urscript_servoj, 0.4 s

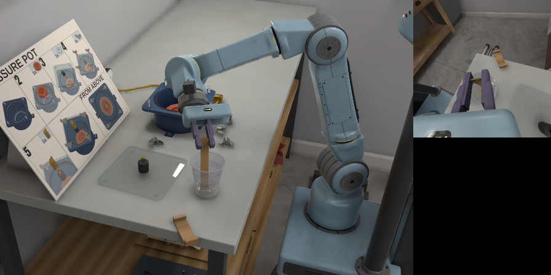R joints -29 12 -6 99 32 105 34, 378 329 142, -44 79 -43, 87 49 1, 17. Torso joints 255. Camera 132 1173 732, 22 -81 -55, -96 -29 3
servoj([-0.4975, 0.2169, -0.1009, 1.7234, 0.5565, 1.8375, 0.6011])
rq_move(195)
set_torso([0.255])

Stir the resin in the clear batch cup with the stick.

servoj([-0.4460, 0.2018, -0.1078, 1.7455, 0.5073, 1.9000, 0.5389])
rq_move(253)
